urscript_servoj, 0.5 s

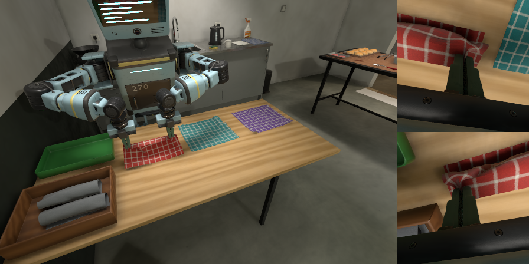R joints 118 40 -100 109 -88 83 -112, 460 -176 113, -6 0 -100, 1 100 -1, 3. L joints 117 18 -99 98 -86 82 -101, 457 36 111, -7 0 -100, 0 100 0, 3. Torso joints 424. Base. Camera 1232 -75 681, -77 26 -59, 34 94 -4
servoj([2.0534, 0.7067, -1.7443, 1.8997, -1.5311, 1.4499, -1.9513]) # right
rq_move(248) # right
servoj([2.0359, 0.3203, -1.7226, 1.7035, -1.4942, 1.4388, -1.7695]) # left
rq_move(249) # left
set_torso([0.424])
set_base([0.000, 0.000, 0.0000])

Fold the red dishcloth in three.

servoj([2.0089, 0.6940, -1.7901, 1.8770, -1.5827, 1.3890, -1.9554]) # right
rq_move(242) # right
servoj([1.9832, 0.3144, -1.7555, 1.6869, -1.5472, 1.3966, -1.7745]) # left
rq_move(243) # left
